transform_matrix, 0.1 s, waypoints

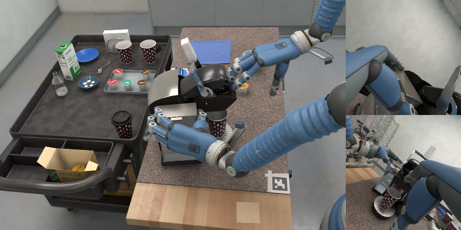R 679 -87 239, 42 12 -90, 84 33 44, 154, tips 26 -18 196, 37 167 199, 7 169 199, -22 168 194. L 952 94 249, 37 -91 -17, -92 -33 -23, 142, tips 26 12 197, 38 -150 202, 7 -162 200, -22 -157 194. Camera 707 1074 1156, 19 -72 -67, -98 -17 -10
right matrix: -0.353 0.835 0.422 0.679 0.935 0.332 0.124 -0.087 -0.037 0.439 -0.898 0.239; gripper: 0.154; thumb: 0.026 -0.018 0.196; index: 0.037 0.167 0.199; middle: 0.007 0.169 0.199; ring: -0.022 0.168 0.194
left matrix: -0.154 -0.917 0.367 0.952 -0.239 -0.326 -0.915 0.094 0.959 -0.229 -0.169 0.249; gripper: 0.142; thumb: 0.026 0.012 0.197; index: 0.038 -0.150 0.202; middle: 0.007 -0.162 0.200; ring: -0.022 -0.157 0.194

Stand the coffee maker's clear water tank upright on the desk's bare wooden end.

right matrix: -0.347 0.860 0.375 0.676 0.937 0.330 0.110 -0.088 -0.029 0.389 -0.921 0.230; gripper: 0.145; thumb: 0.026 -0.017 0.196; index: 0.037 0.166 0.199; middle: 0.007 0.162 0.201
left matrix: -0.148 -0.916 0.372 0.950 -0.236 -0.333 -0.913 0.094 0.960 -0.223 -0.167 0.248; gripper: 0.124; thumb: 0.026 -0.012 0.201; index: 0.036 -0.137 0.202; middle: 0.007 -0.147 0.200; ring: -0.022 -0.152 0.194
